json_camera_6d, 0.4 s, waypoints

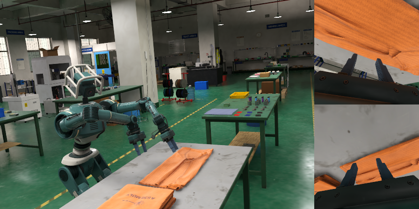R -94 297 1810, 33 95 1, 60 -21 77, 51. L 112 279 1807, 49 87 -7, 32 -10 94, 50. Base. Camera 1512, -9 -98 -16
{"right": {"position": [-0.094, 0.297, 1.810], "rotation": [-0.728, 0.246, 0.640, 0.603, -0.214, 0.768], "gripper": 0.051}, "left": {"position": [0.112, 0.279, 1.807], "rotation": [-0.809, 0.486, 0.331, 0.322, -0.105, 0.941], "gripper": 0.050}, "base": [0.000, 0.000, 0.000]}

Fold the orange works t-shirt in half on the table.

{"right": {"position": [-0.097, 0.302, 1.843], "rotation": [-0.814, 0.285, 0.506, 0.475, -0.175, 0.863], "gripper": 0.051}, "left": {"position": [0.085, 0.295, 1.779], "rotation": [-0.745, 0.448, 0.494, 0.460, -0.191, 0.867], "gripper": 0.050}, "base": [0.000, 0.000, 0.000]}
